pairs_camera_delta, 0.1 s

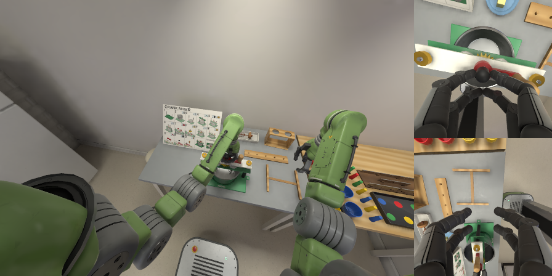R 425 119 619, 0 65 76, -21 74 -64, 40, tips 19 -28 147, 18 28 147, -18 28 146, -18 -28 146. L 108 110 743, 0 66 75, 100 2 -2, 23, tips 18 19 146, 18 -20 146, -18 -7 143, -18 7 143. Base. Camera 840, 0 -66 -75

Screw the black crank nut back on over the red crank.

R: position x=+0 y=+0 z=+0 rotation rx=+0.0 ry=+0.1 rz=-0.1 grip=+1 thumb thumb_x=+0 thumb_y=+0 thumb_z=+0 index index_x=+0 index_y=+0 index_z=+0 middle middle_x=+0 middle_y=+0 middle_z=+0 ring ring_x=+0 ring_y=+0 ring_z=+0 | L: position x=+0 y=-3 z=+1 rotation rx=+0.5 ry=-1.6 rz=-2.2 grip=+5 thumb thumb_x=+0 thumb_y=+4 thumb_z=+0 index index_x=+0 index_y=-3 index_z=+0 middle middle_x=+0 middle_y=-5 middle_z=+1 ring ring_x=+0 ring_y=+5 ring_z=+1 | base forward=+0 left=+0 turn_left=+0.0
